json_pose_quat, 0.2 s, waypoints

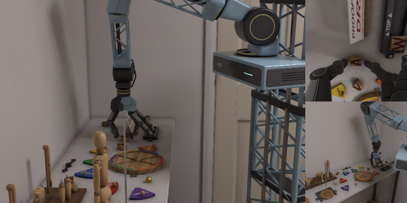R 463 -380 35, 1 0 -100, -88 48 -1, 46, tips 0 -36 176, 30 124 157, 0 33 178, -30 125 157. Camera 947 1395 647, -32 -92 -25, -94 33 -1
{"arm": {"position": [0.463, -0.380, 0.035], "rotation": [0.003, -0.509, 0.861, -0.002], "gripper": 0.046, "thumb": [0.000, -0.036, 0.176], "index": [0.030, 0.124, 0.157], "middle": [0.000, 0.033, 0.178], "ring": [-0.030, 0.125, 0.157]}}

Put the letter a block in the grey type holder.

{"arm": {"position": [0.462, -0.379, 0.031], "rotation": [0.003, -0.509, 0.861, -0.003], "middle": [0.000, 0.034, 0.178]}}
